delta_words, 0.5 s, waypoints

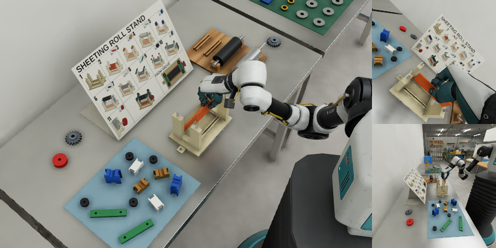R 69 1070 821, -6 100 3, -88 -6 47, 0, tips 16 41 124, 21 55 126, 5 52 124, -13 48 121, -28 50 109. Base. Camera 1233, 0 82 57, 100 0 0

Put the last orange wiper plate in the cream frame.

R left 1 down 17 away 1 tipnear 2 ccw 3 tipright 1t502535480i498473486m500492495r502493497l500500500 B500500500
